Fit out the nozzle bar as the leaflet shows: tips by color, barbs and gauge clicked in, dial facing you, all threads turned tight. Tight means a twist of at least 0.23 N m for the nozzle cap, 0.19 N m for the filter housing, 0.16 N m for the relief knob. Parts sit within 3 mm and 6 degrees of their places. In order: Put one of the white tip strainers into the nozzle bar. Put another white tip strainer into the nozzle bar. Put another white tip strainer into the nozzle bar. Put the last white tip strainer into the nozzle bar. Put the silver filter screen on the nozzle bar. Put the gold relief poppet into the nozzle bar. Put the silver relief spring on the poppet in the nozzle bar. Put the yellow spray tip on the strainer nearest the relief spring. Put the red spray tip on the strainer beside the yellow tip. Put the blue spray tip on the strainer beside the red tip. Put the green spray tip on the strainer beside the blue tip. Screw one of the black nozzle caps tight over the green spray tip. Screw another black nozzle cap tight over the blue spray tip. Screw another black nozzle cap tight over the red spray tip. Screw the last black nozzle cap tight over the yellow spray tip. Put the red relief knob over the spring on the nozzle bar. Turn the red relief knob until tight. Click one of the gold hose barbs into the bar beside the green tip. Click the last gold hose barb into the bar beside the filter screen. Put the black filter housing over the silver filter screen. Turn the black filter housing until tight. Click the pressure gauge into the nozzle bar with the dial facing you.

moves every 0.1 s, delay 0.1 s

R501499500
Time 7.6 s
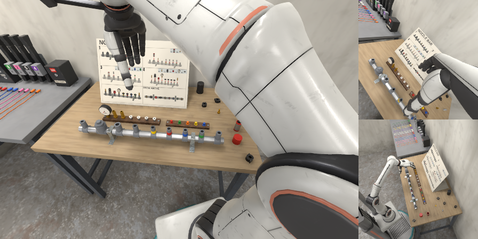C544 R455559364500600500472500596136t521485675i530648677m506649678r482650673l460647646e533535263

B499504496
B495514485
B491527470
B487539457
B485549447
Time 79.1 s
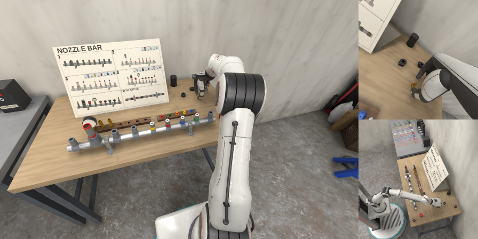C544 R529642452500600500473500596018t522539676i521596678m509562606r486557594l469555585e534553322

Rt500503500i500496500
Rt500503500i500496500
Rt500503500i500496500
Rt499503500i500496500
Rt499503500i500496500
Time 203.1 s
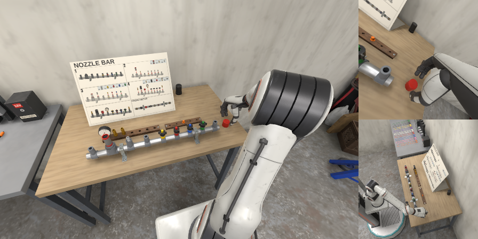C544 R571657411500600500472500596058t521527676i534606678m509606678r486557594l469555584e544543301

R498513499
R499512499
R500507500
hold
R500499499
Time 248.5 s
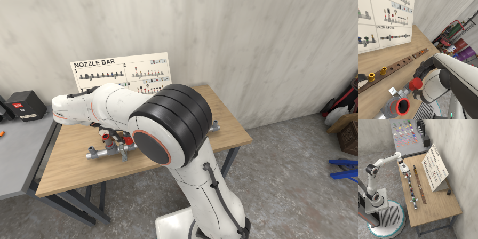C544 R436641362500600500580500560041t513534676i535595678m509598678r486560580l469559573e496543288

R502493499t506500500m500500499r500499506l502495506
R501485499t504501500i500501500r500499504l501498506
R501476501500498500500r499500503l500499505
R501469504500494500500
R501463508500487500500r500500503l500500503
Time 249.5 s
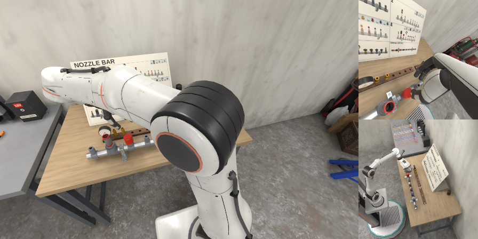C544 R436618367501600500560500580044t521534676i534598678m509599677r486557594l469556585e506538283

hold
hold
hold
B505506500
B514516500
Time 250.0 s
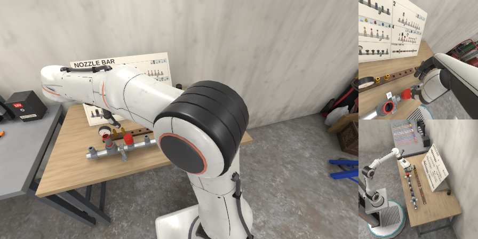C544 R436618367500600501559499580044t521534676i534598678m509599677r486557594l469556585e505538283

R499500501 B523525501
R499501501499500500500 B526528501
B520523501
B510512500
hold
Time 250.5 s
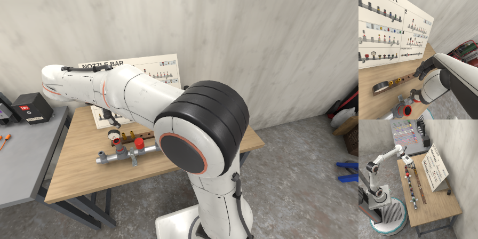C544 R437619367501600500559500580044t521534676i534598678m509599677r486557594l469556585e507538282

hold
hold
hold
hold
hold
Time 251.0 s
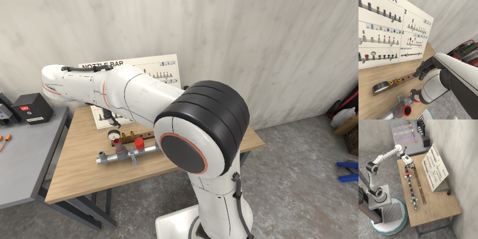C544 R436618367500600500559500580044t521534676i534598678m509599677r486557594l469556585e506538282

hold
Ri500502501
Rt500490502i498513503m499488493
Rt500473503i495531503m498470471
Rt500460500i494541499m499468449
Rt501463497i490534495m501481447
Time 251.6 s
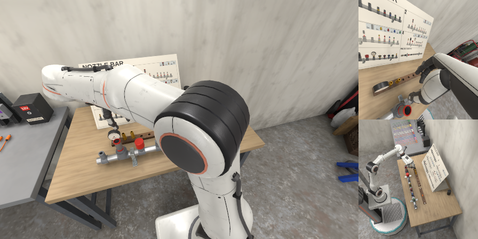C544 R436618367500600500559500580071t521507679i529631681m507568645r486557594l469556585e506538282

Rt501477496m501493466
Rm501497486
Rm500499491
hold
R500499502t500505501i500494501
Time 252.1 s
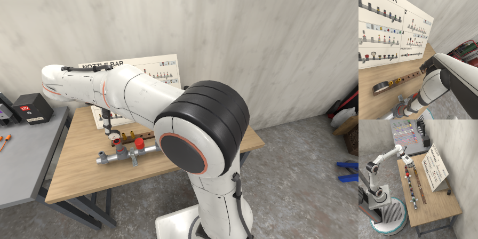C544 R436618367500600500559500580099t522484675i522647677m508562606r486557594l469556585e506538282

R499498508500499500500t500510501i500489501
R497500517500496500500t500513501i500489500
R495505527500491500500t500513500i500492499
R494513533500484500500t499512500i499492499
R494521533500477501500t499513500i499488500
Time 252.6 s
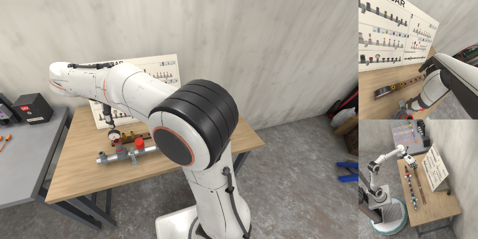C544 R433621378501600499548500588072t521503676i522630678m508562606r486557594l469556585e503540287

R496528529501473501500t500513500i500488500
R498531522502471502500t500512500i500488500
R500533514501470502500t500511500i500488500
R502533507501471502500t500510500i500488500
R504533499502474502500t500510500i500488500
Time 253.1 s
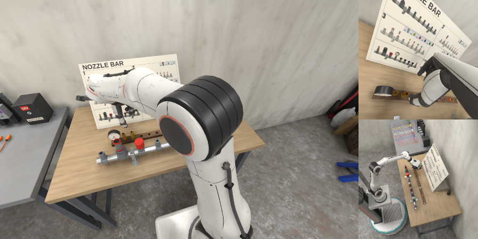C544 R432639389502600498496502600043t521521677i521609678m508562605r486557594l469556585e507540289

R507528489502479502500t500509500i500495500
R507520483501485502500t500508500i500495500
R507510483500492502500t500502499i500494499l501500499
R505504487t502519496i503476495m500500497r500500497l501500497
R503501493t500502500i499498500m500501500r500500501l501500500
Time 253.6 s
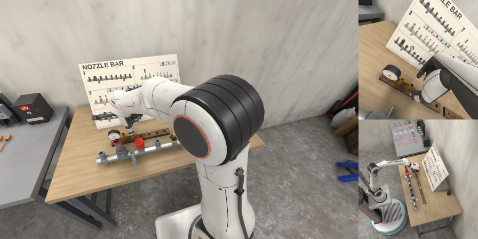C544 R434648383500600500472500596022t521535675i523594677m508561604r486557593l470556584e512538286

R501500498500500500500t501514498i501489498m500500499r500500499l500500499
Rt499492502i498511502m500500502r500500502l500500501
Rr500500501l500500501
hold
hold
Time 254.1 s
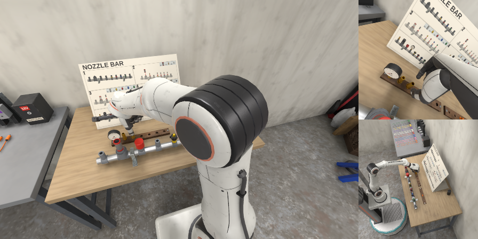C544 R434649382500600500472500596026t521533677i522600678m509562605r486557594l470556585e512538285

hold
R499503501
R497508502
R498514502
R500516500
R501515499
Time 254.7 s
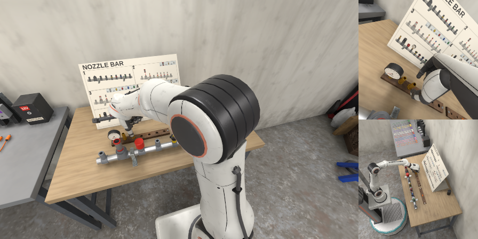C544 R433653383500600499472501596027t521533677i522600678m509562605r486557594l470556585e509539288

R502512499
R502507499
hold
hold
hold
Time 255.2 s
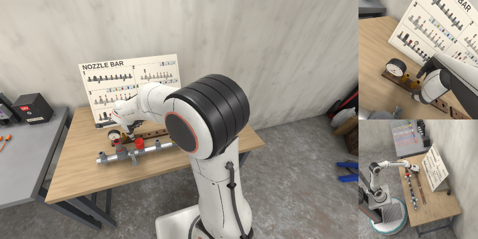C544 R433658383500600500472500596027t521533677i522600678m509562605r486557594l470556585e508539289

hold
Rt501506500i500495500
Rt500512500i500490500
Rt500512500i500489500
Rt500511500i501488500
Rt500510500i501489500
Rt500502499i500496499m500500499r500500499l500500499
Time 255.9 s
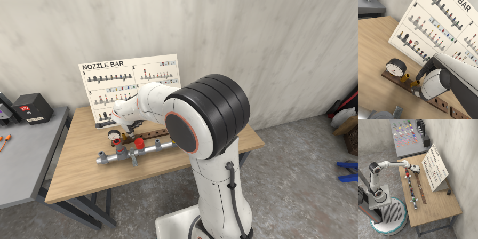C544 R433658383500600500472500596005t521547677i522586678m509562605r486557594l470556585e508539289

Rt501507498i501493498m500500496r500500496l500500497
Rt501511496i501489496m500500495l501501496
R501495500t501512497m500500495r500500496l501501496
R501488500m500500495r500500496l501501496
R507482500i502490497m500500496r500500496
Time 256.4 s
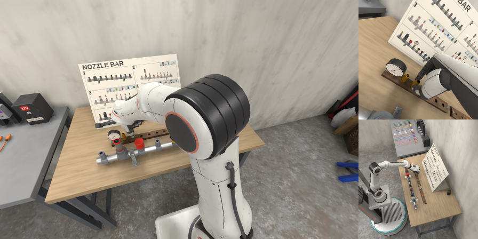C544 R433657383500600500473500596001t521550676i522582678m509562600r486557589l470557580e509539289

R518480500m500500496r500501496l501501497
R531482501m500500496r500501496l500501497
R543481501
R549482501m500500496r500501496l500501497
R550483502
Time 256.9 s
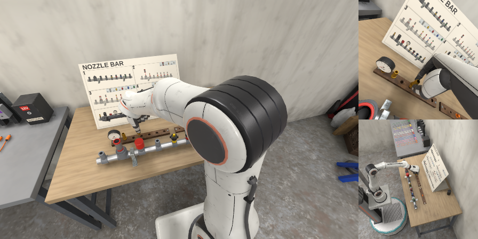C544 R448647383500600500472500596001t521550676i523583678m509562594r486558583l470558575e520536279

R552484502m500501496r499501497l500501497
R552485501
R552486502m500501498r499502499
R551487502
R552487502
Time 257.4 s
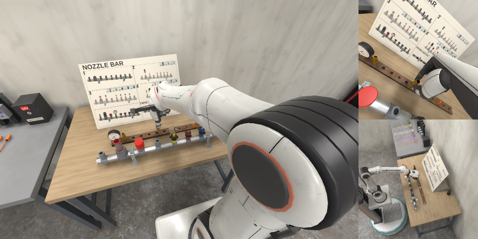C544 R476639385499600500472500596002t521550676i523583678m509564589r486560580l469559572e528535266

R552487502
R553488502
R552489501
R552490502
R552490502
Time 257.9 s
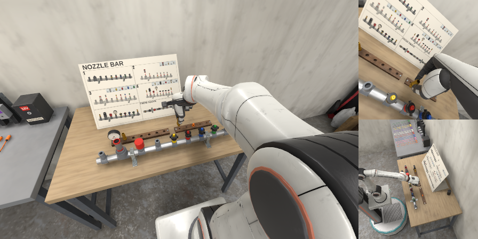C544 R503633386499600500472499596002t521550676i523583678m509564589r485560580l469559572e528535258

R553490502
R554491502
R553494502
R553494502
R553496501
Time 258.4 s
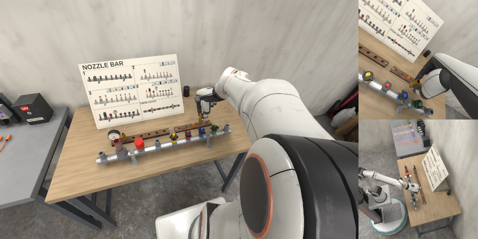C544 R532628387499600500472499596002t521550676i523583678m509564589r485560580l469559572e526535261

R552498502
R551502502
R549507501
R540511501
R523513501
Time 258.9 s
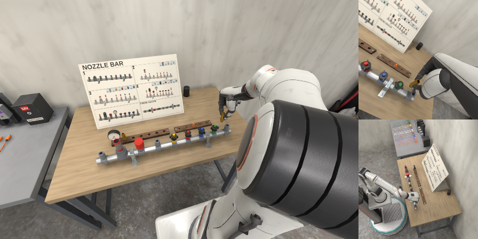C544 R559629388499600500472499596002t521550676i523583678m509564589r485560580l469559572e529535272

R509511500
R502505499
R500501499
hold
R499500499500501499500
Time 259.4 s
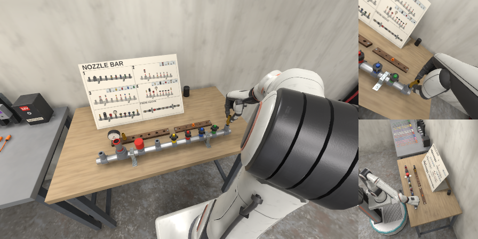C544 R563633388499600500472500596002t521550676i523583678m509564589r485560580l469559572e530535273

hold
hold
R500499500
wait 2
R499499500
Rt502511497r500501499
hold
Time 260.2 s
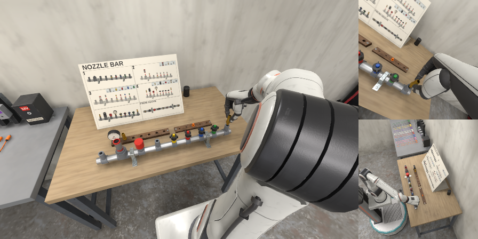C544 R563633388500600500473500596002t522550676i523583678m509564589r486561579l469559572e530535273

hold
hold
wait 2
R500503498503499502500
R502507496505499503500
R502510497
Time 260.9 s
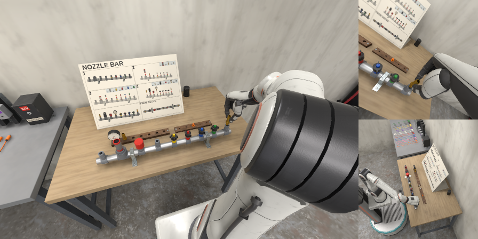C544 R563634388498600504472496596002t522550676i523583678m509564589r486561579l469559572e530535273

R500510499
R500506500
R500502499
hold
hold
Rt502515495i502486495m500500501r500500501l500500501
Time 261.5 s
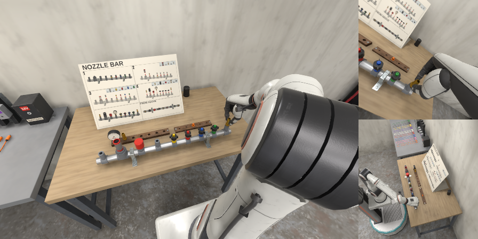C544 R563637388498600504472495596002t522550676i523583678m509564589r486561579l469559572e531535273

Rt503528489i504473489m500500502r500500502l501499502
Rt505539482i507462481r500500501l501500501
R500502500m500500499
R500505500t505539483i508461481m500500499r500501499
R500507500t505538483l500500499
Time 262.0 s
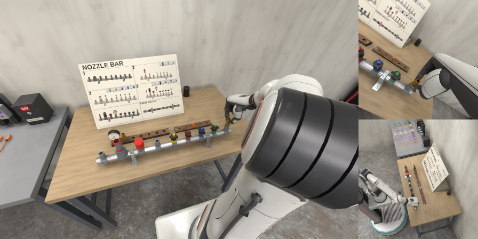C544 R563638388498600504472495596000t522552675i523582677m509564590r486561581l469559573e531535274

R499507499r499501498
R499510499
R499512499500500500500
R499513499
hold
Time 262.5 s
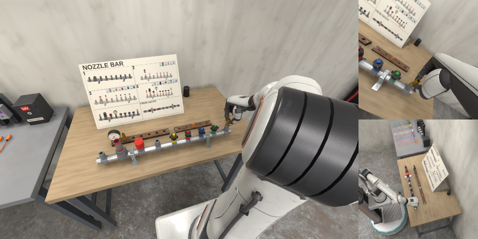C544 R564639388497600505472494596000t522552675i523582677m509564590r485561579l469559572e531535275

hold
R499508500
R499504500
R499500500
R499497500
R499497500
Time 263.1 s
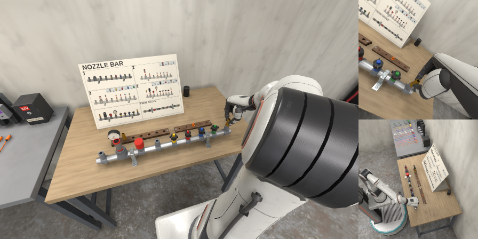C544 R564638388497600505472495596000t522552676i523582677m509564590r485561579l469559572e531535274

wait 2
Rt502521493i504480493
Rt500499500i500499500
Ri500501500
R499498500500499500500t500499500i499501500
Rt500499499i499502499
R500499499500499500500t501499499i500502499
